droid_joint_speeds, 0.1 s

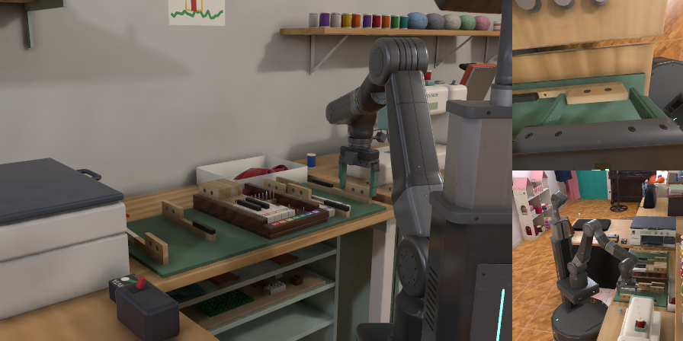R joints -12 36 71 0 73 63, 603 52 49, 0 0 -100, -78 -63 0, 103. Torso joints 226. Base. Camera -905 351 469, 97 0 -24, 0 -100 0

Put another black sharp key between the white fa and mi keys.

[0.00, 0.00, -0.01, 0.00, 0.02, 0.00, 0.31, 0.000, 0.000, 0.000, 0.00]
